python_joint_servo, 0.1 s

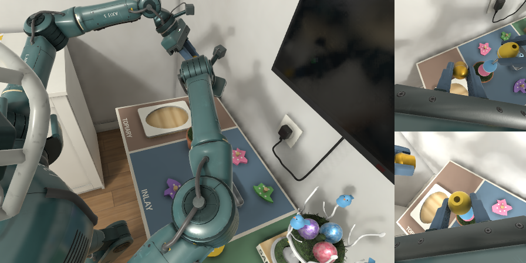R joints 111 -13 -91 56 -93 57 34, 556 233 275, 53 47 -71, 67 -74 0, 38. L joints 135 65 -117 86 -64 63 155, 564 355 310, 59 -35 -73, -63 -76 -15, 26. Torso joints 262. Base. Camera 227 -232 689, 38 57 -73, 89 -45 11
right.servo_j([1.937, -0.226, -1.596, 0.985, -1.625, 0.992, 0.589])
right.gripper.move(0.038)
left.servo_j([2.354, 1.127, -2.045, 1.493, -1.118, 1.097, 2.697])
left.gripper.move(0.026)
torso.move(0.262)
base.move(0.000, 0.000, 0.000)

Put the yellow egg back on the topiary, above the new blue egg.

right.servo_j([1.934, -0.222, -1.600, 0.997, -1.632, 0.987, 0.600])
right.gripper.move(0.034)
left.servo_j([2.354, 1.128, -2.044, 1.494, -1.118, 1.097, 2.697])
left.gripper.move(0.000)
